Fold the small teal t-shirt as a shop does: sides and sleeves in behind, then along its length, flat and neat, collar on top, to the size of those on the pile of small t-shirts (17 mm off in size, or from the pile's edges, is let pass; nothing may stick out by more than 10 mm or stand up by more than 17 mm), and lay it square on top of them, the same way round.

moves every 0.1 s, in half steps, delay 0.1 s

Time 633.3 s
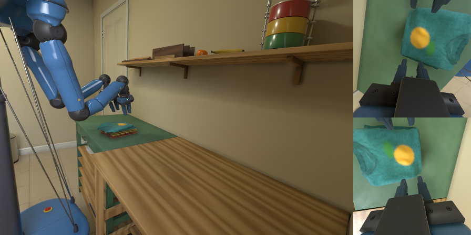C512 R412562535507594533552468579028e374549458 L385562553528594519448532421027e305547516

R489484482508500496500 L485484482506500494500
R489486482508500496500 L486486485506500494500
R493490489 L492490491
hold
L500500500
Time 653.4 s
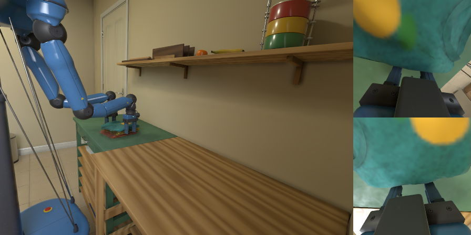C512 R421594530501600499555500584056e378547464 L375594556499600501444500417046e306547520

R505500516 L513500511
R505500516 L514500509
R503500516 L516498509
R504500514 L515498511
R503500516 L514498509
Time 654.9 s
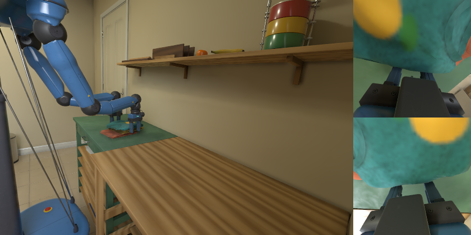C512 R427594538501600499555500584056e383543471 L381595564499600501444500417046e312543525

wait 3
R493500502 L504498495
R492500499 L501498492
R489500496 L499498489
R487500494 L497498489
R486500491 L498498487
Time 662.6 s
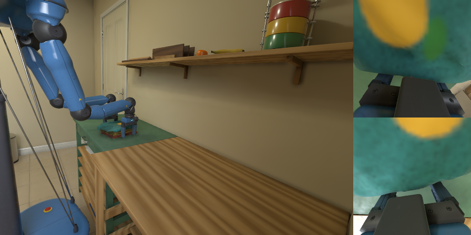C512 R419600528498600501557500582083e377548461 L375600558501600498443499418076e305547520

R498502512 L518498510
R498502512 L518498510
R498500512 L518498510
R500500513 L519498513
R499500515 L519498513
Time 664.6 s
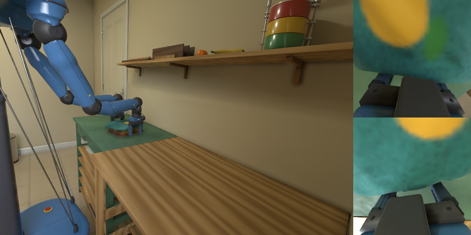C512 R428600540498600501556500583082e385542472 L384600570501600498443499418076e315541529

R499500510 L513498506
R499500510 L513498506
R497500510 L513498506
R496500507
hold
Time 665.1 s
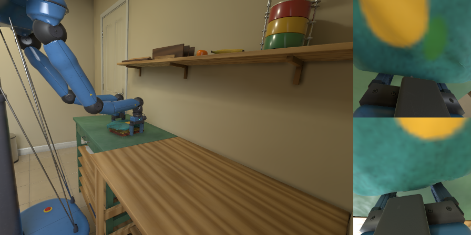C512 R429600541498600501556500583082e386541474 L385600571501600498443499418076e317540530

hold
L508496501501496496500
R493500502
R496500499 L503498503
R501500496 L498498506
R504500493 L491496508
R509498492 L487498508501498498503
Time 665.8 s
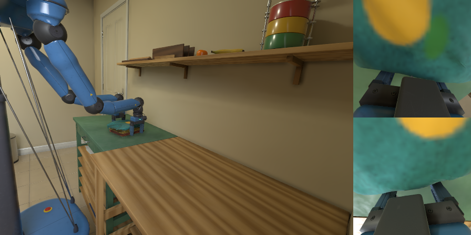C512 R429600541497600502556500583082e386541474 L384600572502600498444500417075e316540530

R508498494 L489498507
R508498494500500500503 L492498506
R508498494 L492498506
R506496496 L492498506
R505492497 L492494504
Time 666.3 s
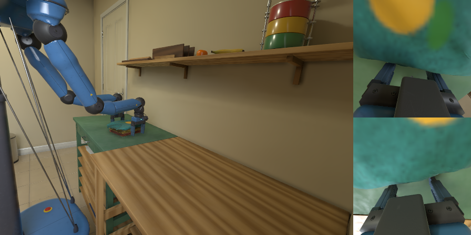C512 R432599539497600502555500583084e387541473 L382599574503600499444500417078e314541530

R505488497501500498503 L493488502500500500503
R505480497503500499500 L495480503
R503474497 L495472503
R503468497 L497468501503500499500
R503466499503500499500 L499468502503500499505
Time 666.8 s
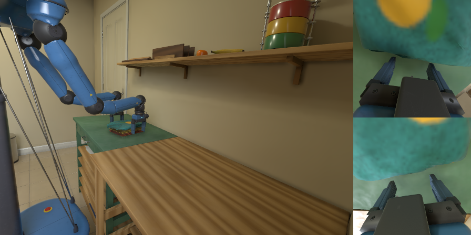C512 R433594538497600503555499583087e387541473 L381593575504600499444501417081e313541530

R501464503505500497500 L500464500501500496500
R499460504505500497504 L503458499502500494503
R496454505506500500500 L506456496504500493500
R493452508510500501505 L508452494505500491500
R492452510511500499500 L509454492503500490500
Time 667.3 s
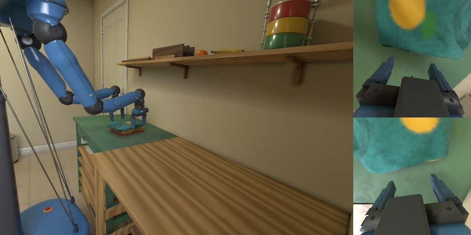C512 R432582540498600509555493583092e387542472 L382582574509600503445507417089e312542529

R491456508509500499500 L511456493502500492500
R491460510508500501500 L512460496502500494500
R490462511506500502500 L512462496502500494503
R489464513506498500500 L513464494502500494500
R487466513506498500500 L517466493504502495500
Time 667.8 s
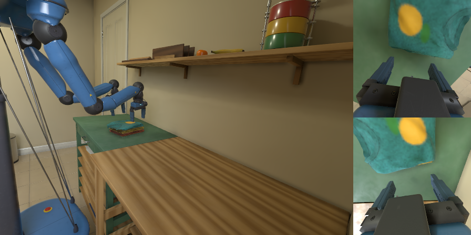C512 R430571543499599517555487582092e387541472 L385571573516599505445513417089e313542529

R486468512 L518466491503502497500
R485468514504500501500 L518468489501500496500
R482470515504500501500 L520470490501500496500
R482472515504500499500 L520472490501500496500
R482474517504500499500 L523474488501500496500
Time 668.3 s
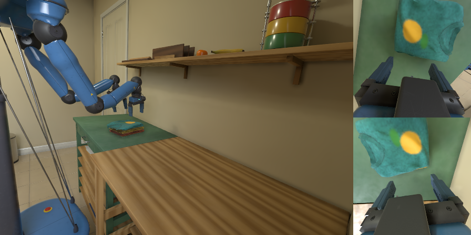C512 R425562547499598521555483582092e386540475 L390562570520598507445517418092e317540529

R482476517 L523476488
R488484511 L513486492499500497500
hold
hold
hold
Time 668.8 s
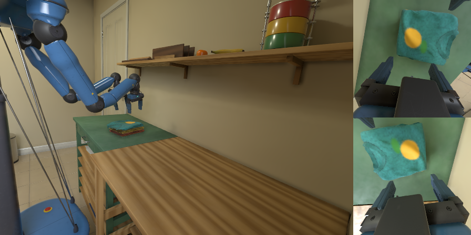C512 R423559549499598522555482582092e386540477 L394559568521597506446517418092e319538529

R503504499499512502497
R504506501499526504492
R506506502497530503500
R506506502497530503488
R504506501499530504500
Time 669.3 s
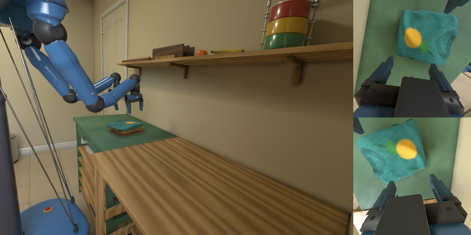C512 R424561549500598520571486569080e386539477 L393559569521597506446517418092e319538529

R504508501499530504495
R504508501496530505500
R504508501496530505495
R502508501497528503500
R502510501497528503495
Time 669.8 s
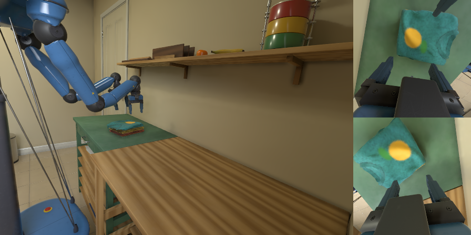C512 R425563550502598517588490546070e386539478 L394559569521597506446517418092e319538529

R504510499498528506500
R504508499498528506495
R504510501498526506500
R502510501498526506496
R502510501498528506500
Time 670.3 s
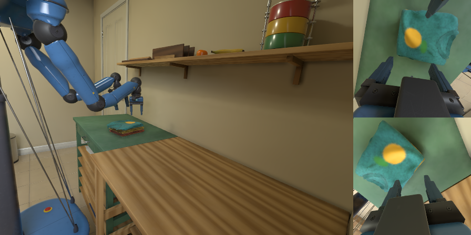C512 R426566550501599515598496521056e387538478 L394559568521597506446517418092e319538529

R502512501498528506496
R502512501498528506500
R502514501498528508496
R502514501498528508500
R502514501499528508496
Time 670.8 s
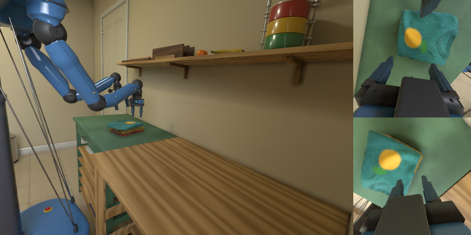C512 R426570550498599512600503494048e387538479 L393559569521597506446517418092e319538529

R501516503499528508500
R501516503499528508496
R502516501499526508500
R502516501499524508496
R500516500499524508500
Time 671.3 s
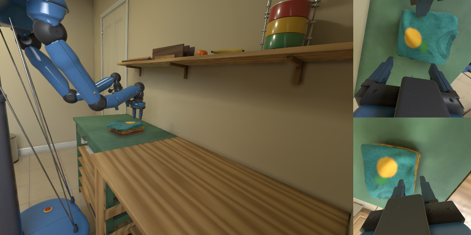C512 R427575551493599513594511468036e389538479 L393559569521597506446517418092e319538529

R500516500499522508496
R500518500498518506500
R499516502500514506500
R499518502500514506500
R501518498500512506497
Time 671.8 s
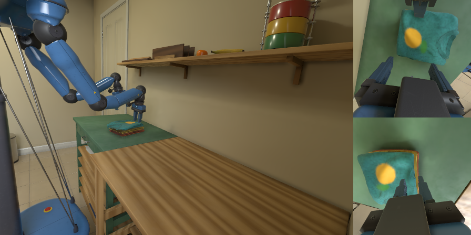C512 R427580551489598513587516453032e389537478 L393559569521597506446517418092e319538529

R501520498500510506500
R500520500500510506500
R500518500501508504500
R500516500499504502500
R500514500499502502500
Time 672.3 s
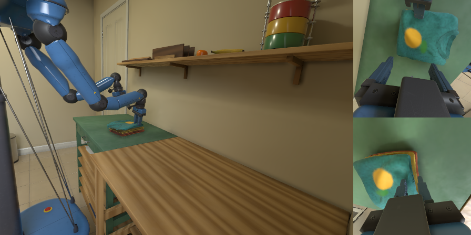C512 R427585551485598514582520446029e390538478 L394559569521597506446517418092e319538529

R500512500
R500512500
R498512499
R498510499
R500508500
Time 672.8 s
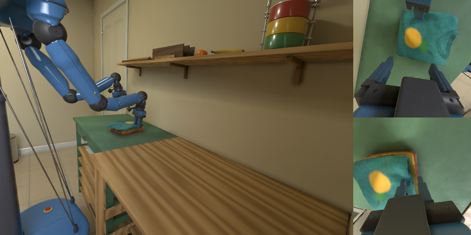C512 R427588551485598514581521446029e390538478 L393559568521597506446517418092e319538529

R500506500
R500506500
hold
hold
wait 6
R500496500
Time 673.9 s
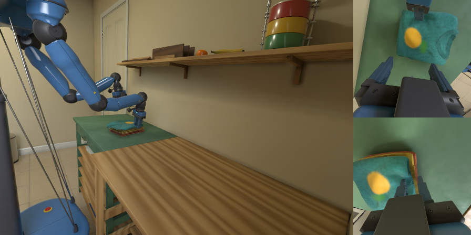C512 R427589551485598514581521446029e390538478 L393559568521597506446517418092e319538529

R500490500
R500488500
R500488500 L500498500
R498490499
R498494499500500500503
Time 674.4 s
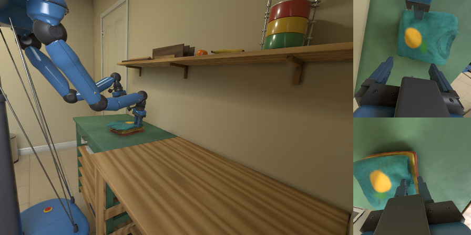C512 R427586551485598514581521446029e390538478 L394559569521597506446517418092e319538529

R497496501
R497498503500500500505
R494498504
R495498503
R497500501
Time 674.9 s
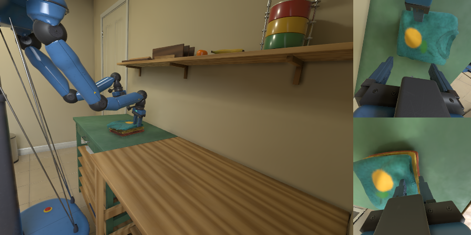C512 R426586552485598514581521446034e390538478 L394559569521597506446517418092e319538529

hold
R500504500
R500506500
R498508499
R498510499
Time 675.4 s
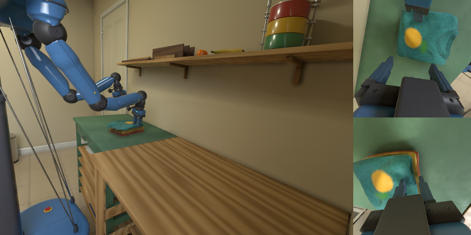C512 R426587552485598514581521446034e389538478 L394559569521597506446517418092e319538529

R500512500
R500512500500500500497
R500508500
R498504499
R497502501
